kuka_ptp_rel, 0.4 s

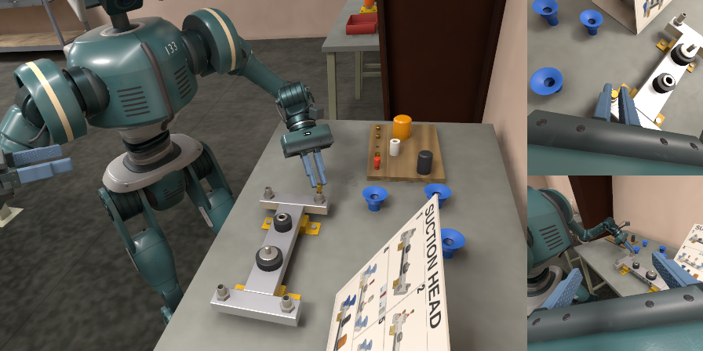R joints 2 51 37 120 -42 91 -52, 303 -274 1187, 11 98 -18, 98 -7 20, 110. L joints 15 40 -22 131 -143 77 17, 455 172 956, 63 -32 -70, -46 -89 -1, 12. Torso joints 417. Base. Camera 984 -350 1500, -67 48 -57, 64 75 -13

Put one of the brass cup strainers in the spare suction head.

L: PTP_REL {A1 -0.74, A2 -0.06, A3 -0.26, A4 -0.45, A5 -0.62, A6 -0.99, A7 -0.25}
L: GRIP(8.1)
